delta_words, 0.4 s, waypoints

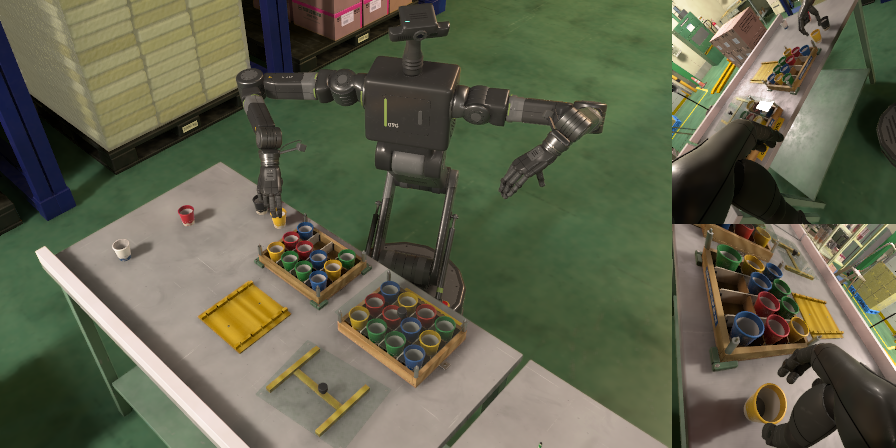R -238 1335 1591, 0 100 0, 1 0 -100, 58, tips 14 10 124, 24 83 126, 6 83 126, -10 40 66, -22 39 59. L 479 1147 1424, 0 100 0, 98 0 20, 96, tips 15 12 123, 21 -106 124, 4 -106 125, -13 -107 122, -28 -104 102. Base. Camera 2265, -3 66 75, 100 4 0

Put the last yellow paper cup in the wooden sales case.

R down 25 tipaway 0 close 10t501505500i500495500m500494500r500500500l500500500 L right 0 tipaway 0 B500500500
